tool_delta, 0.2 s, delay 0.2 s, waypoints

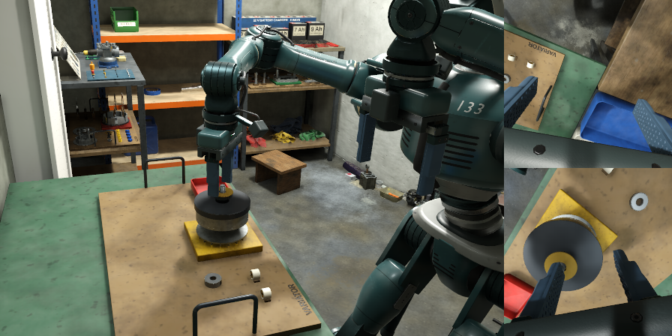R -48 427 878, 0 100 0, -34 0 -94, 57. L 206 274 628, 0 100 -1, 48 0 -88, 110. Base. Camera 599, 1 41 91, 100 -4 0

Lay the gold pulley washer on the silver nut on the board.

R488460500500500513500 L500500500500501500500 B500500500
